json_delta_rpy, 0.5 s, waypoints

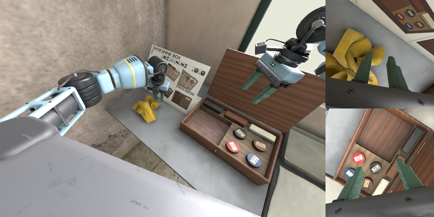R 562 -157 270, -9 22 -97, 93 36 0, 61. L 616 217 60, 1 -1 -100, 1 -100 1, 28. Base. Head 20 50. Camera 159 26 562, 60 22 -77, 34 -94 0

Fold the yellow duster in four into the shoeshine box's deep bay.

{"right": {"position": {"x": 0.0, "y": -0.1, "z": 0.1}}, "left": {"position": {"x": 4.1, "y": -2.8, "z": -23.2}, "rotation": {"roll": 0.2, "pitch": 0.1, "yaw": 19.7}}, "base": {"forward": -0.1, "left": 0.0, "turn_left": 0.0}}
